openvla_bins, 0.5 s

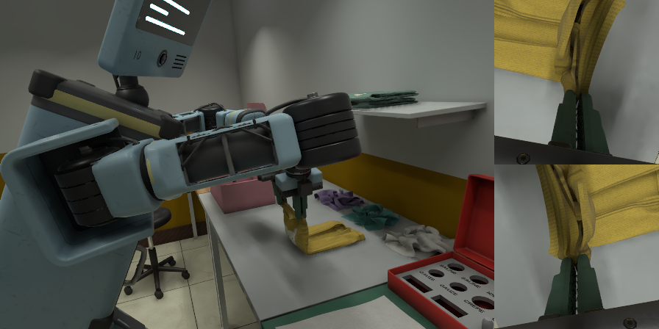R 143 132 838, 11 91 40, 95 -21 22, 4. L 106 109 949, 20 97 11, -94 22 -25, 4. Base. Camera 466, -10 -97 -24

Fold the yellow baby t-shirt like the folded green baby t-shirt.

196 126 149 129 129 125 0 197 126 148 129 127 124 0 128 128 128
